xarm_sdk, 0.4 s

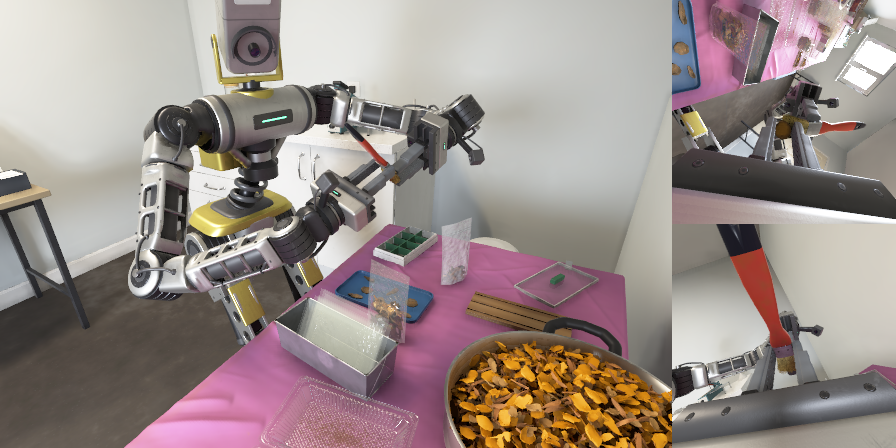R 455 -45 315, 16 92 36, 97 -7 -25, 25. L 458 8 293, -17 -89 -42, 19 -45 87, 23. Base. Camera 845 -591 520, -62 66 -42, 74 67 -4
right.set_servo_cartesian([454.8, -44.8, 314.8, -34.5, -63.7, -62.6])
right.set_gripper_position(192)
left.set_servo_cartesian([457.5, 8.5, 293.1, 115.8, 14.4, -4.1])
left.set_gripper_position(175)
base.move(0.0, 0.0, 0.0)

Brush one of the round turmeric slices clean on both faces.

right.set_servo_cartesian([454.9, -43.6, 313.1, -34.5, -63.7, -62.6])
right.set_gripper_position(117)
left.set_servo_cartesian([457.4, 8.5, 293.0, 115.8, 14.5, -4.1])
left.set_gripper_position(165)
base.move(0.1, 0.0, 0.0)
